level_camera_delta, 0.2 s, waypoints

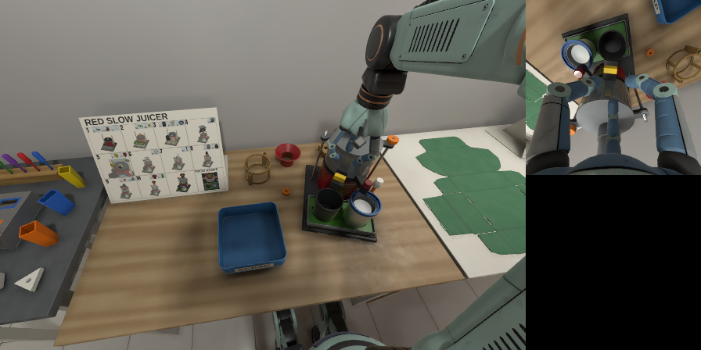R 216 373 369, 0 100 1, -58 0 81, 40, tips 0 -28 147, 25 14 147, -25 14 147. Base. Head -8 51. Camera 644, 0 78 63, 100 0 0

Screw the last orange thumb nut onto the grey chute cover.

R459513519500507500501t500500500i500501500m500500500 B500500500 E501500
